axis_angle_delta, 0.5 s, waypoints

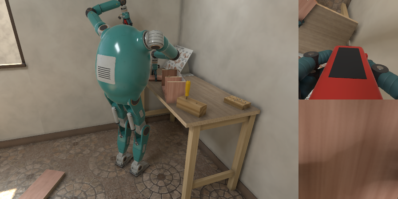R 444 45 772, 0 0 -100, 72 69 0, 126, tips 0 -83 140, 12 85 140, -12 80 142. L 421 351 1231, 31 3 -95, 21 97 10, 35, tips 0 26 144, 12 -26 146, -12 -26 146. Base. Camera -1020 -940 1325, 74 53 -41, 58 -81 1

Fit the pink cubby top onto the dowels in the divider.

right position: -0.4 0.3 -0.3; rotation: -0.03 0.02 1.00 18.8; thumb: 0.0 1.6 0.7; index: 0.0 -1.8 0.8; middle: 0.0 -0.9 0.4
left position: 0.0 0.0 0.1; gripper: 2.0; thumb: 0.0 -4.5 -2.7; index: 0.0 3.8 -1.7; middle: 0.0 3.8 -1.7
base: 0.0 0.0 0.0
